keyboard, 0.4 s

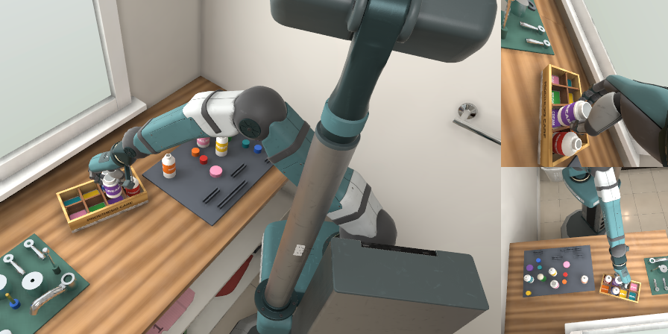R -301 892 702, 3 98 18, -99 0 17, 38, tips 15 20 124, 24 72 126, 6 72 125. Base. Camera 1013, 8 75 66, 99 -11 0

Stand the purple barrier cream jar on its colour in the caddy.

> f27 s1 k1 e1 j1 x14
